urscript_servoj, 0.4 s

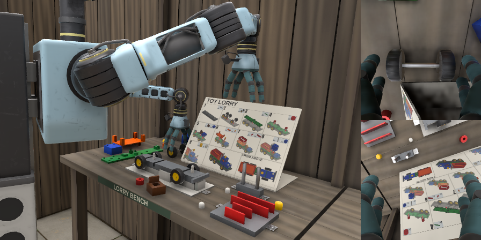R joints 117 14 -105 57 -64 97 132, 562 -94 306, 0 0 -100, 0 100 0, 112, tips 19 -66 131, 19 66 131, -19 66 131, -19 -66 131. L joints 71 47 -78 83 -103 86 51, 535 265 50, 0 0 -100, 96 28 0, 112, tips 19 64 131, 19 -64 131, -19 -64 132, -19 64 132. Torso joints 653. Base. Camera -83 -817 389, 49 85 -18, 87 -49 4
servoj([2.0354, 0.2389, -1.8325, 0.9949, -1.1175, 1.6997, 2.2973]) # right
rq_move(0) # right
set_thumb([0.019, -0.066, 0.131]) # right
set_index([0.019, 0.066, 0.131]) # right
set_middle([-0.019, 0.066, 0.131]) # right
set_ring([-0.019, -0.066, 0.131]) # right
servoj([1.2400, 0.8133, -1.3663, 1.4462, -1.7924, 1.5047, 0.8959]) # left
rq_move(0) # left
set_thumb([0.019, 0.064, 0.131]) # left
set_index([0.019, -0.064, 0.131]) # left
set_middle([-0.019, -0.064, 0.132]) # left
set_ring([-0.019, 0.064, 0.132]) # left
set_torso([0.653])
set_base([0.000, 0.000, 0.0000])

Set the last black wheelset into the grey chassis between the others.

servoj([1.2185, 0.8089, -1.3743, 1.4368, -1.8059, 1.4762, 0.8937]) # left
set_ring([-0.019, 0.064, 0.131]) # left
set_base([0.000, 0.000, 0.0001])
